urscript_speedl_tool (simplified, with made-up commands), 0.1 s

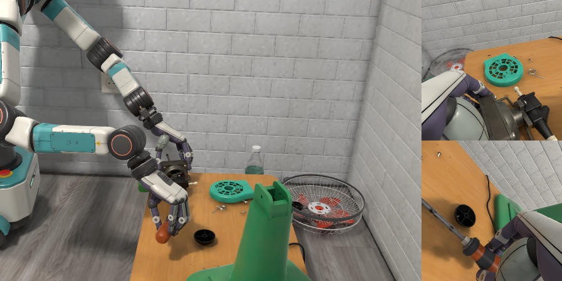R -72 610 850, -4 97 -24, 99 0 -16, 23, tips 15 25 121, 22 62 123, 4 65 123, -13 64 119, -27 59 108. L -85 619 1169, 4 88 -47, -97 -7 -22, 72, tips 15 -5 123, 21 -92 122, 4 -92 123, -12 -91 120, -28 -85 106. Camera 951, 2 41 91, 100 -4 0

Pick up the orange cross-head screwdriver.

right: speedl(in_tool([-0.032, -0.050, 0.004, 0.13, 0.04, 0.56]), a=5)
right: rq_move(232)
right: set_thumb([0.000, 0.000, 0.000])
right: set_index([0.000, 0.000, 0.000])
right: set_middle([0.000, 0.000, 0.000])
right: set_ring([0.000, 0.000, 0.000])
right: set_little([0.000, 0.000, 0.000])
left: speedl(in_tool([0.000, 0.000, 0.000, 0.00, 0.00, 0.00]), a=5)
left: rq_move(96)
left: set_thumb([0.000, 0.000, 0.000])
left: set_index([0.000, 0.000, 0.000])
left: set_middle([0.000, 0.000, 0.000])
left: set_ring([0.000, 0.000, 0.000])
left: set_little([0.000, 0.000, 0.000])
